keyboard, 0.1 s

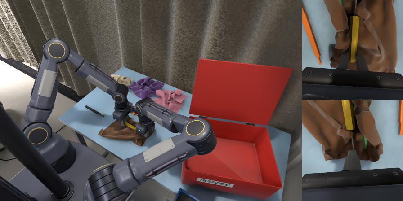R -25 853 577, 0 100 0, 53 0 84, 0. L -145 846 651, 0 100 -1, -53 -1 -85, 17. Base. Camera 868, 0 72 70, 100 0 0

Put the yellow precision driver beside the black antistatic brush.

R> z3 L> r6 x4
